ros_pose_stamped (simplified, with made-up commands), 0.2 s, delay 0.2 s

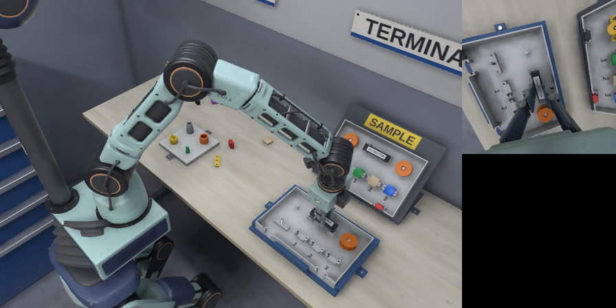R 400 -397 55, 19 7 -98, 98 0 19, 19. Base. Camera -221 -679 905, 50 52 -69, 71 -70 -1
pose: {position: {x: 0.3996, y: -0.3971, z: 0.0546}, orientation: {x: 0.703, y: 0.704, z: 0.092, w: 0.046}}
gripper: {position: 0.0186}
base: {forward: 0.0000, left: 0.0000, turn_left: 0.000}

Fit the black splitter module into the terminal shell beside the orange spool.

pose: {position: {x: 0.3983, y: -0.3948, z: 0.0513}, orientation: {x: 0.702, y: 0.704, z: 0.097, w: 0.046}}
gripper: {position: 0.0000}
base: {forward: -0.0002, left: -0.0001, turn_left: 0.000}
